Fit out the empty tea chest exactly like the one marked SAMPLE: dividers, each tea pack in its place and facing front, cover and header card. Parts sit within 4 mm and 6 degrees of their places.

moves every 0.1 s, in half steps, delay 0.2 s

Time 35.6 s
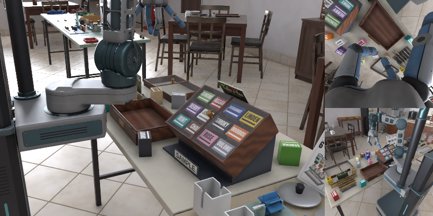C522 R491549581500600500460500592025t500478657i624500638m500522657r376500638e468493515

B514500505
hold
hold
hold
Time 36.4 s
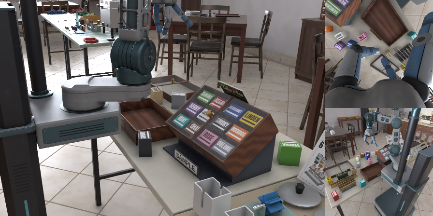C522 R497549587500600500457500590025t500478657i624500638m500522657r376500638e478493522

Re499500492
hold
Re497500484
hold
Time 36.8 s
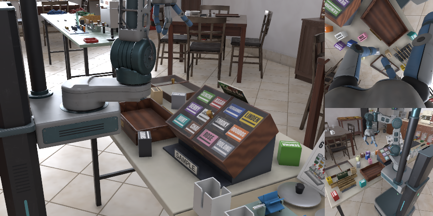C522 R497549587500600500457500590025t500478657i624500638m500522657r376500638e478493522

hold
R492516514500490500500t500504500m500495500e495502495
R483538528500476500500
R468566545500458498500t500504500m500495500
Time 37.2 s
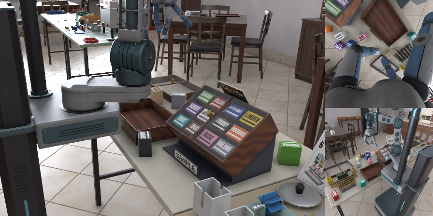C522 R497550587500600500457500590025t500478657i624500638m500522657r376500638e478493520

R460586560502446498500t500499500m500499499
R456600569502440500500t500506497i499500501m500489495r501500501
R452602572502438500500t500503500i500500499m500498500r500500499
R452604572502436500500t500509496i499500501m500487493r501500501
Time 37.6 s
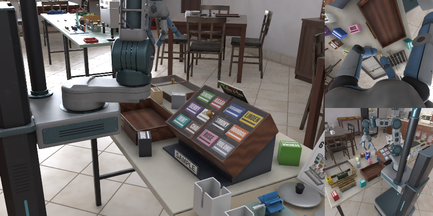C522 R490565598500600500430500571017t500481657i624500638m500517657r376500638e478494525

R452606572502436500500t500516491i495500505m500476484r505500505
R452606572502436500500t500501500i500500501m500498499r500500501
R452604572502436500500t500499501i494500505m500500501r506500505e488542590
R453604574502436500500t500494503i494500505m500507504r506500505
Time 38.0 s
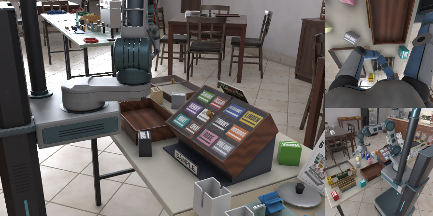C522 R480588613500600499405500532000t500491653i621500641m500505651r379500641e477498542

R452604572502438502500t500497502i503500497m500504503r497500497
R454602572502440502500t500496503m500508505
R457596565502442500500m500506503
R466574549504456499500
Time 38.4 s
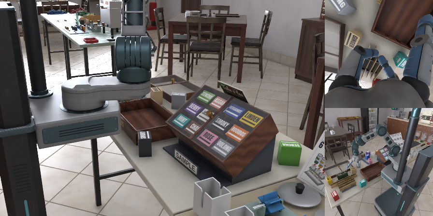C522 R469610628500600499401500485005t500486656i620500642m500510655r380500642e473508563

R476550533504470499500
R489524516
R497508507502496502500
hold
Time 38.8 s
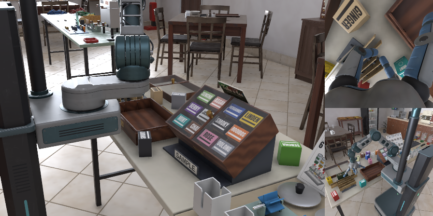C522 R463624637500600499410500457012t500484658i624500638m500515657r376500638e469517577

R500498500
hold
hold
R503514504
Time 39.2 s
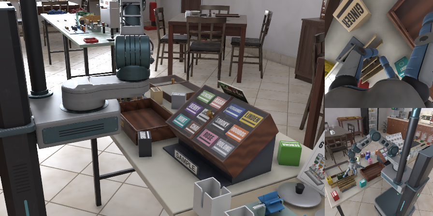C522 R463624637500600500410500457012t500484658i624500638m500516657r376500638e469518578

R508528509
R508536509
R505538505500502498500
R500534500
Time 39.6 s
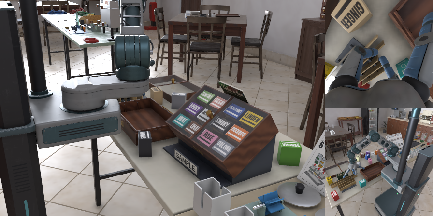C522 R464628639500600500410500457012t500484658i624500638m500516657r376500638e469520580

R500528500
R500516500
R500506500
R500500500
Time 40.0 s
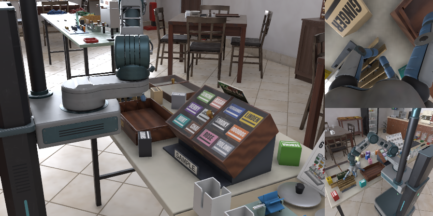C522 R464634639501600500410500457012t500484658i624500638m500516657r376500638e468524583

hold
hold
hold
Rt500506500m500495500
hold
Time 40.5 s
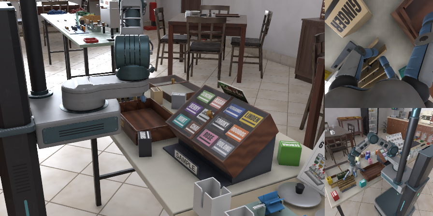C522 R464635639501600500410500457012t500484658i624500638m500516657r376500638e468524583

Rt500506500m500495500
Rt500506500m500495500
Rt500501500m500495500
R500500500t500510493i498500502m500485491r502500502
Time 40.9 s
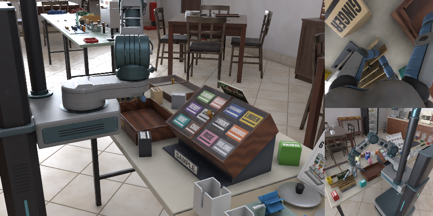C522 R464635639501600500410500457004t500489658i624500638m500512657r376500638e468524583

Rt500520485i494500505m500471478r506500505
R502502502t500528479i493500506m500462467r507500506
Rt500526481i493500505r507500505
Ri493500505m500464469r507500505
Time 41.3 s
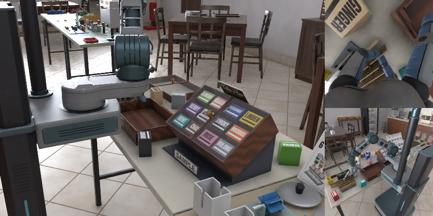C522 R464635639501600500410500457000t500491657i623500639m500509658r377500639e468524583

Ri493500505r507500505
R500500500500500500500i493500505r507500505
R500500500t500525482i493500505
Rt500524484i511500491r491500492
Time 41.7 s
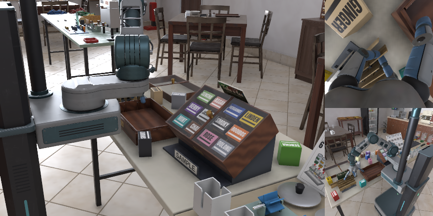C522 R464635639500600500410500457000t500492656i615500645m500508657r382500643e469524583

Ri514500488r489500490
Ri514500488
hold
Ri501500498r499500499
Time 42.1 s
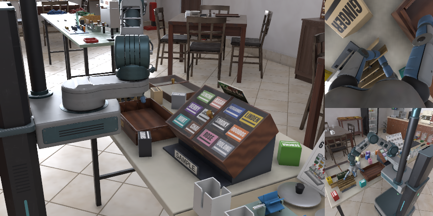C522 R464635639500600500410500457000t500492656i621500641m500508657r377500639e469524583

Ri498500502r500500501
hold
hold
hold
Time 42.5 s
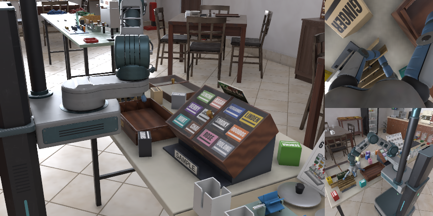C522 R464635639500600500410500457000t500492656i627500635m500508657r373500635e469524584

hold
R500478500
R501452494
R506430468
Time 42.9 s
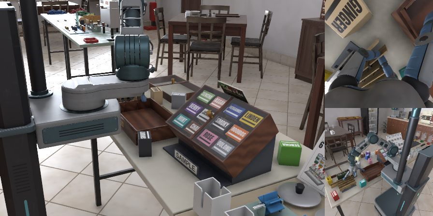C522 R464635639500600500410500457000t500492656i626500637m500508657r374500636e469524584

R513422439
R520430409e516444401
R524448388500498502500
R526466377
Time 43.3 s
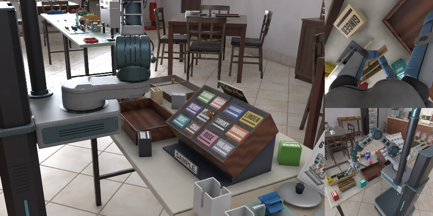C522 R466622633501600501410501457000t500492656i626500637m500508657r374500636e470515574

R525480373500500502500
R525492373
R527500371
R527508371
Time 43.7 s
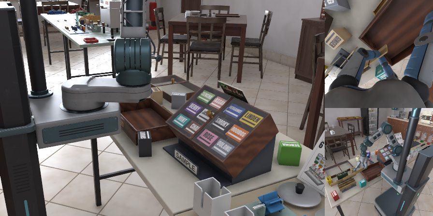C522 R472614605500600502410501457000t500492656i626500637m500508657r374500636e474504550

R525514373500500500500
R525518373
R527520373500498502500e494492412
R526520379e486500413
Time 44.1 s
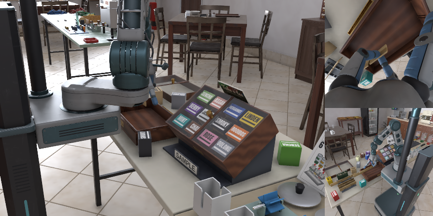C522 R479616577500600503410501457000t500492656i626500637m500508657r374500636e475498529

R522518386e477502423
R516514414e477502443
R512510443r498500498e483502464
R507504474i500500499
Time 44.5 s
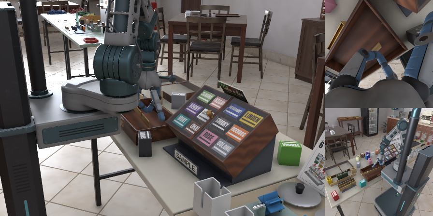C522 R485620552499600503410501456000t500494656i626500637m500505655r374500636e473497511

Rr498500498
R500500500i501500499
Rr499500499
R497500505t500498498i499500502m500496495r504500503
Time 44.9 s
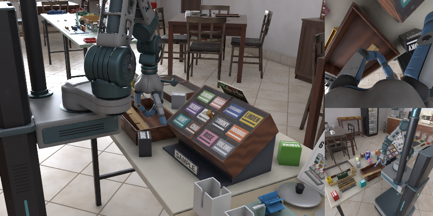C522 R486621547499600503410500456000t500494656i625500637m500506655r373500635e471497506

R488500525502500502500t500473502i498500502m500526502
R477500549505498503500m500529503r503500503
R464500578507496503500t500478502
R453502598509496504500t500492500m500512501
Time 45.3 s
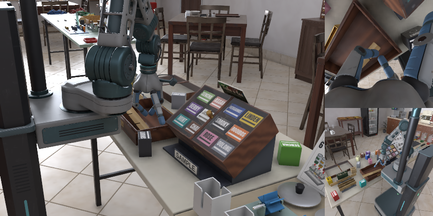C522 R484621550498600504410500456017t500480657i625500638m500516655r376500637e471497507

R446504612509498506500
R444506614511498506500
R446506612511496504500m500499500
R451508599511496504500t500501500m500499500
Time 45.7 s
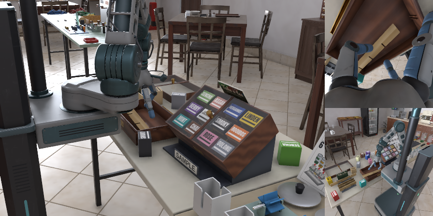C522 R475621569495599509411500454049t500466658i624500638m500534658r376500638e472500519

R465508574509498504500
R478506545
R491502520
hold
